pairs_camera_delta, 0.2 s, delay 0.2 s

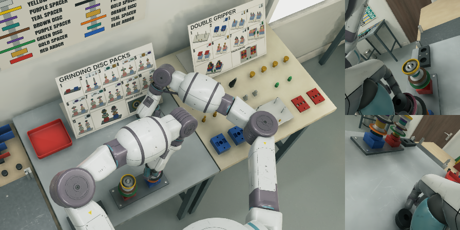R -117 29 1888, -12 48 87, -64 64 -44, 28, tips 24 24 133, 24 92 135, 8 54 92. L -67 205 1632, -11 48 87, 50 -73 47, 20, tips 25 -30 133, 25 -85 135, 9 -56 79. Base. Camera 1676, 11 -48 -87

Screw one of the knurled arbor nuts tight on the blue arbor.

R: position x=+0 y=+0 z=+0 grip=-1 middle middle_x=+0 middle_y=+0 middle_z=+0 | L: position x=+0 y=-2 z=+2 rotation rx=+5.8 ry=-24.7 rz=-45.6 grip=+11 thumb thumb_x=+0 thumb_y=+6 thumb_z=+1 index index_x=-1 index_y=-7 index_z=+0 middle middle_x=+0 middle_y=+0 middle_z=+8 | base forward=+0 left=+0 turn_left=+0.0
